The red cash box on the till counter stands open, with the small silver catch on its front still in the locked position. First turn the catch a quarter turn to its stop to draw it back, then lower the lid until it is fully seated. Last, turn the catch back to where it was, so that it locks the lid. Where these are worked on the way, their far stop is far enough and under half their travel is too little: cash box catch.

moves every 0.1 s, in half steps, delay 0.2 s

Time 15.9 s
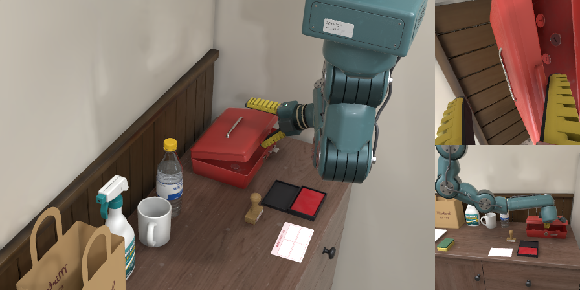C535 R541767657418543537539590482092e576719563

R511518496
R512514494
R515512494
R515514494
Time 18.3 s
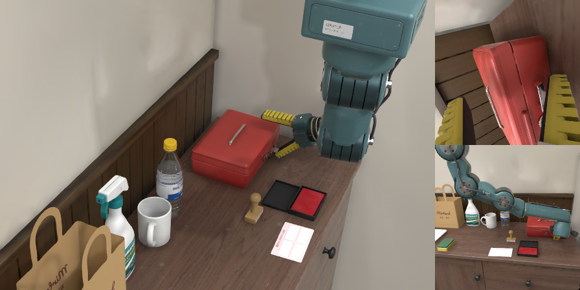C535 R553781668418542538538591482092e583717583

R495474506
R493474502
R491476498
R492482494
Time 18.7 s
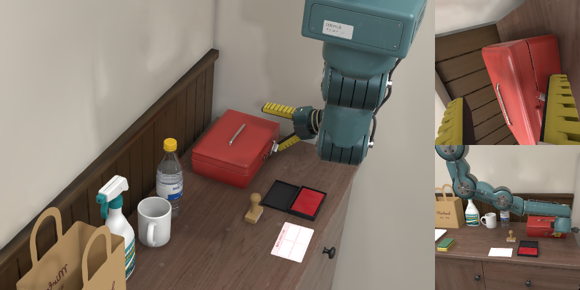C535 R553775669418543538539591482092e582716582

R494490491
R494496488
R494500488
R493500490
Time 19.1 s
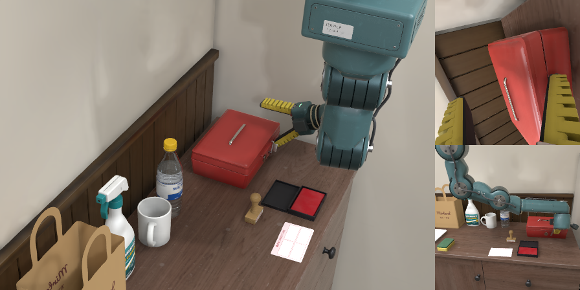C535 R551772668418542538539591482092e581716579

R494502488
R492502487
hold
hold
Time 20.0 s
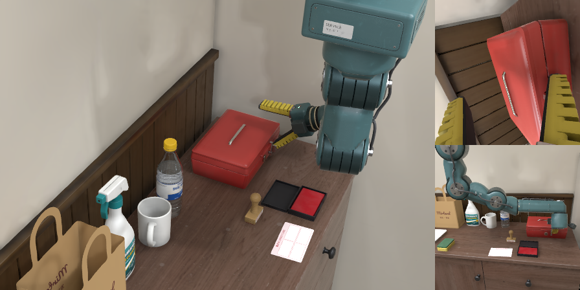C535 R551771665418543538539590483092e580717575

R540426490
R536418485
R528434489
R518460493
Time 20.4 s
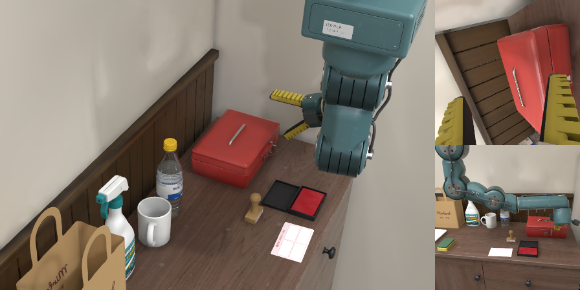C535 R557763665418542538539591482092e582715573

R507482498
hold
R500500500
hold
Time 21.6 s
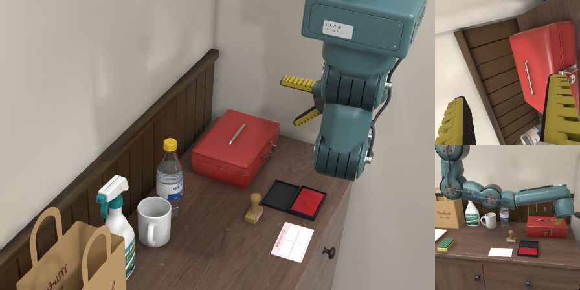C535 R562751663418542538538591482092e583713571

done
